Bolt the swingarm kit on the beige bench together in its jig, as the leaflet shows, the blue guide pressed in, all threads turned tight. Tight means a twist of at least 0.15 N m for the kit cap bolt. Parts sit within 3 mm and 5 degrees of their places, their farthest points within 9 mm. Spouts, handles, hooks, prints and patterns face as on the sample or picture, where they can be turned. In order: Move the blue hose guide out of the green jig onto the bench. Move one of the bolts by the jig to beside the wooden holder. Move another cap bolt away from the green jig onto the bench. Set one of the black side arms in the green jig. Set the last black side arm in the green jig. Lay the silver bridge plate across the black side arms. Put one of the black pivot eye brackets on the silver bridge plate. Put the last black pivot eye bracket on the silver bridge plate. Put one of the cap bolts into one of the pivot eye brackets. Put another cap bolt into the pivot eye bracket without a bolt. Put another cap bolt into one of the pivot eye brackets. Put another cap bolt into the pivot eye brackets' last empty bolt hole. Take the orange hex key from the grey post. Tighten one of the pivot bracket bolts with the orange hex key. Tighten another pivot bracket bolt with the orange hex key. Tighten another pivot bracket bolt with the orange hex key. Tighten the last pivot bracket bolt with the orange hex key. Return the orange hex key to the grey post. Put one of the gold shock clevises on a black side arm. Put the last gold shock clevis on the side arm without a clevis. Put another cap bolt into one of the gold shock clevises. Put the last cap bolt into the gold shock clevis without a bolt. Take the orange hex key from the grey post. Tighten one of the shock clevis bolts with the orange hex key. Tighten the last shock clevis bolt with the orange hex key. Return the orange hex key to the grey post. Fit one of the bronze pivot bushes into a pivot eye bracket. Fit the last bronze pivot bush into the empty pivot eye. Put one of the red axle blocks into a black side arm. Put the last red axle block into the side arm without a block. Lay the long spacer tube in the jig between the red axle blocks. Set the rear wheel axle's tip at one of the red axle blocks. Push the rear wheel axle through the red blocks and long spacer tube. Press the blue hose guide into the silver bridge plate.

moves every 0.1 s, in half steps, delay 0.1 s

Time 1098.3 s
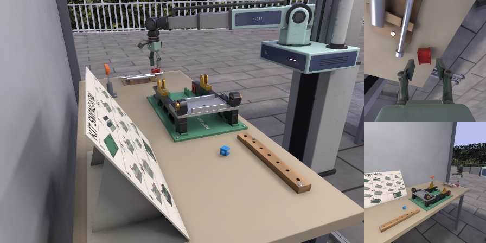C525 R459593650500600500431500572051e483534643

R500546500
R500536500
R500522500
hold
hold
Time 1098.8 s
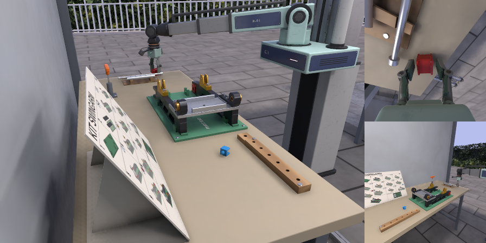C525 R459602650500600500429500570051e483542643

hold
R500500500500500500460
R500500500500500500460
R500500500500500500460
hold
R500500500500500500464
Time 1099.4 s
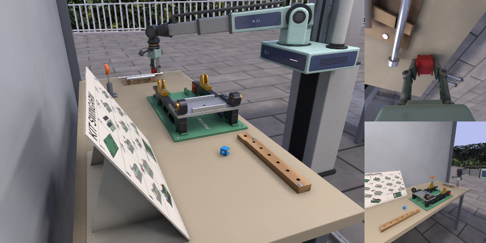C525 R459602650500600500429500570033e483542643

R500500500
R500496500
R500480500
R500456500
R501424499
R503404491500496500500
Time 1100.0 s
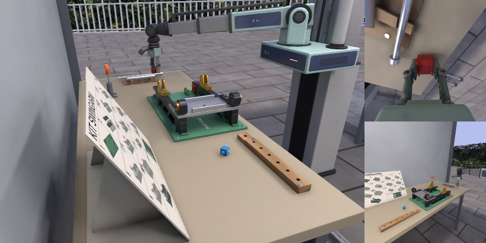C525 R459599650500600500429500570033e483540643

R502414460500484500500
R506442425500468500500
R508474398500458500500
R508488387500454500500
R509498385499454499500
